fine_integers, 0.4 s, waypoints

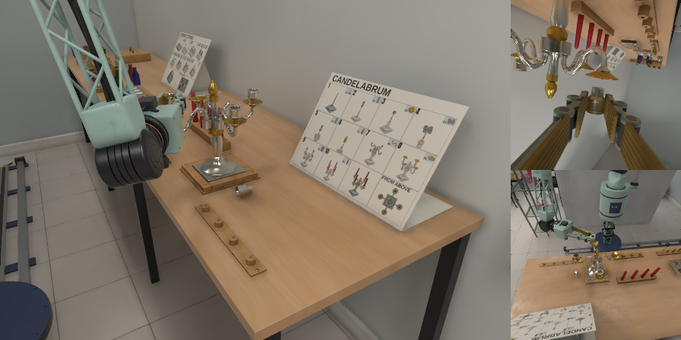R 677 -313 247, 48 87 0, -87 48 -5, 29. Base. Camera 420 -1203 507, 43 78 -45, 87 -49 -2
67672,-31273,24738,-8573,13826,7946,2939,0,0,0

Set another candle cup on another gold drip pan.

67720,-30379,24038,-8441,13645,8085,30,-1,-3,-2
